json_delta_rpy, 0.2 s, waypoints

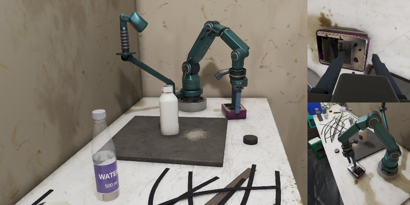R 261 -30 55, -13 14 -98, 67 -71 -19, 58. Camera 896 -1140 427, -69 67 -26, 71 70 -6

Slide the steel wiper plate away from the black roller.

{"arm": {"position": {"x": 0.0, "y": 0.0, "z": 17.2}, "rotation": {"roll": -0.1, "pitch": -0.1, "yaw": 0.0}}}
